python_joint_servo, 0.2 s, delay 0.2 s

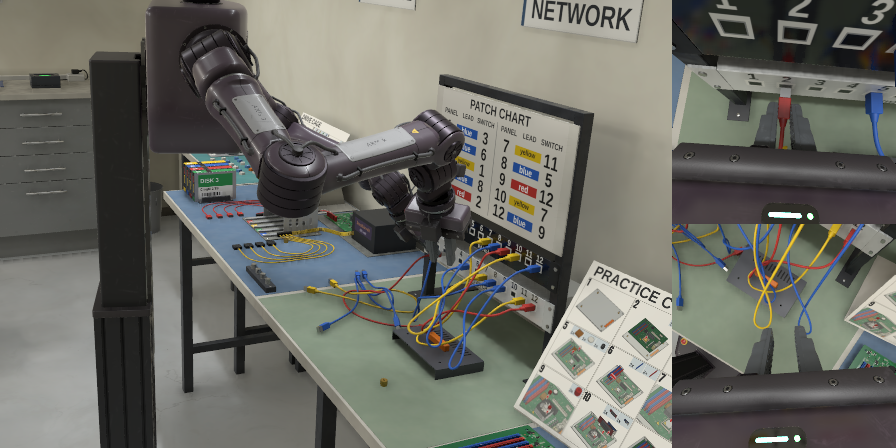R joints 32 61 -33 106 -74 -14 65, 491 -249 284, 27 33 -91, 77 -64 0, 23. L joints 36 28 -64 83 -15 -64 91, 596 119 156, 60 15 -78, 25 -97 0, 13. Torso joints 926. Base. Camera 15 -1594 805, 19 93 -31, 98 -18 4
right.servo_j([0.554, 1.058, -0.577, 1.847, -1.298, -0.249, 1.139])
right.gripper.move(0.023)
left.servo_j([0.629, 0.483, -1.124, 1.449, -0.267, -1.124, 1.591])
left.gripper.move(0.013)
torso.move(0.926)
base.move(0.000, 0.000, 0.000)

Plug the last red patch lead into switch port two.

right.servo_j([0.556, 1.056, -0.578, 1.845, -1.300, -0.249, 1.139])
left.servo_j([0.633, 0.484, -1.120, 1.448, -0.268, -1.119, 1.587])
left.gripper.move(0.000)
